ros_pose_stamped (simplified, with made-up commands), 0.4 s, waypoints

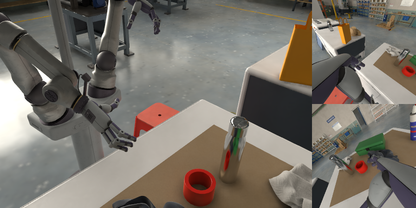R 543 -176 213, 35 82 -45, 82 -50 -27, 106, tips 17 -41 116, 32 145 114, 5 146 115, -21 146 111. L 341 166 411, 30 -48 -82, -63 -75 20, 106, tips 17 12 136, 28 -115 137, 6 -116 138, -18 -116 134. Camera 1034 -663 738, -50 66 -56, 80 60 0
right_pose: {position: {x: 0.5433, y: -0.1761, z: 0.2132}, orientation: {x: -0.775, y: -0.355, z: -0.389, w: 0.351}}
right_gripper: {position: 0.1056}
right_thumb: {thumb_x: 0.0169, thumb_y: -0.0411, thumb_z: 0.1158}
right_index: {index_x: 0.0319, index_y: 0.1446, index_z: 0.1142}
right_middle: {middle_x: 0.0055, middle_y: 0.1462, middle_z: 0.1150}
right_ring: {ring_x: -0.0208, ring_y: 0.1458, ring_z: 0.1107}
left_pose: {position: {x: 0.3407, y: 0.1656, z: 0.4112}, orientation: {x: 0.906, y: -0.302, z: 0.230, w: 0.189}}
left_gripper: {position: 0.1056}
left_thumb: {thumb_x: 0.0165, thumb_y: 0.0121, thumb_z: 0.1358}
left_index: {index_x: 0.0284, index_y: -0.1149, index_z: 0.1373}
left_middle: {middle_x: 0.0055, middle_y: -0.1156, middle_z: 0.1378}
left_ring: {ring_x: -0.0176, ring_y: -0.1161, ring_z: 0.1338}

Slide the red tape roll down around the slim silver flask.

right_pose: {position: {x: 0.5604, y: -0.2053, z: 0.2023}, orientation: {x: -0.766, y: -0.338, z: -0.434, w: 0.332}}
right_thumb: {thumb_x: 0.0170, thumb_y: -0.0413, thumb_z: 0.1157}
right_index: {index_x: 0.0323, index_y: 0.1445, index_z: 0.1142}
right_middle: {middle_x: 0.0055, middle_y: 0.1456, middle_z: 0.1157}
right_ring: {ring_x: -0.0212, ring_y: 0.1462, ring_z: 0.1106}
